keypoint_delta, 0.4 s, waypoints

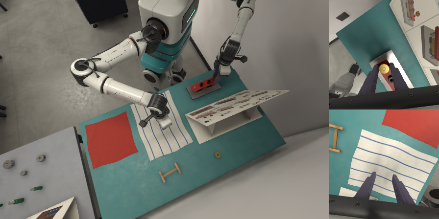R -38 791 222, 0 100 0, -56 0 83, 51. L 290 833 512, 0 100 0, 1 0 -100, 36. Base. Camera 1758, -2 94 35, 100 2 0

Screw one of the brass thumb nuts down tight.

R500500500500500500501500500 L499500501544499520458500479 B500500500
